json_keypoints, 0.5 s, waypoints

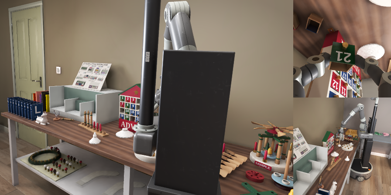R 535 247 210, 30 26 -92, -73 68 -5, 37, tips 0 -32 176, 30 95 175, 0 29 178, -30 103 173. Base. Camera -684 -17 517, 95 27 -16, 28 -96 5
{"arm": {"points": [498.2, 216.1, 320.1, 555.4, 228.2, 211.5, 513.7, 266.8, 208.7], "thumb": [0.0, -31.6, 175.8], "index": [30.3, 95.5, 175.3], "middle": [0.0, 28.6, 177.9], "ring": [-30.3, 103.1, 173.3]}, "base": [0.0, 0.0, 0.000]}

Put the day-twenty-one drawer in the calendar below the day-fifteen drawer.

{"arm": {"points": [471.7, 411.9, 266.5, 533.0, 398.7, 162.1, 523.3, 439.5, 159.6], "thumb": [0.0, -0.1, 163.0], "index": [30.3, 95.1, 175.4], "middle": [0.0, -15.9, 155.1], "ring": [-30.3, 108.5, 169.5]}}
